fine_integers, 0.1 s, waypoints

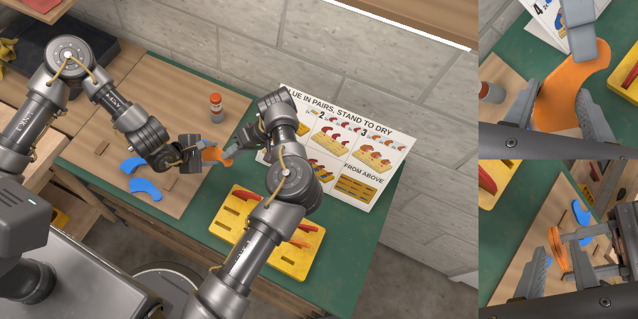R 552 -69 192, -50 49 -71, -63 35 69, 28. L 542 -16 169, 64 -35 -68, -75 -49 -45, 45. Base. Camera 160 -327 1116, 38 22 -90, 51 -86 1
55193,-6942,19205,12905,-23883,-10613,2762,54181,-1600,16929,-23632,15493,-12192,4517,0,0,0

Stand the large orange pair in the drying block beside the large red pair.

54390,-6134,18076,12897,-23906,-10664,2762,54203,-1547,16973,-23626,15490,-12193,4032,8,1,-10
